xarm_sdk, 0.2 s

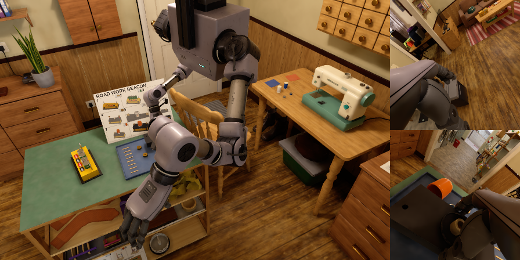R 155 -223 72, 0 0 -100, 33 94 0, 78, tips 14 1 125, 25 94 125, 5 94 125, -12 41 57, -27 38 53. L 592 424 470, 0 0 -100, -100 0 0, 96, tips 15 12 123, 26 -105 124, 5 -106 125, -16 -106 122, -40 -102 103. Base. Camera 708 785 1050, -47 -60 -65, -76 65 -5
right.set_servo_cartesian([154.8, -222.8, 71.9, -179.8, 0.1, 160.8])
right.set_gripper_position(690)
right.move_thumb(14.3, 1.1, 124.5)
right.move_index(24.8, 93.8, 125.2)
right.move_middle(5.0, 94.2, 125.2)
right.move_ring(-11.6, 41.3, 57.1)
right.move_little(-27.3, 38.3, 52.6)
left.set_servo_cartesian([592.1, 424.4, 470.0, 180.0, 0.0, -90.0])
left.set_gripper_position(850)
left.move_thumb(15.0, 12.0, 123.1)
left.move_index(25.9, -105.4, 124.4)
left.move_middle(5.0, -106.2, 125.3)
left.move_ring(-16.1, -106.3, 121.7)
left.move_little(-39.7, -102.0, 103.2)
base.move(0.0, 0.0, 0.0)

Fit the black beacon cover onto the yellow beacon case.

right.set_servo_cartesian([198.7, -237.5, 85.9, -179.8, 0.0, 152.8])
right.set_gripper_position(558)
right.move_thumb(16.9, 32.1, 122.5)
right.move_index(23.8, 78.0, 126.0)
right.move_middle(5.0, 78.5, 124.2)
right.move_ring(-11.5, 41.7, 56.6)
right.move_little(-27.2, 38.8, 52.1)
base.move(0.0, 0.1, 0.0)
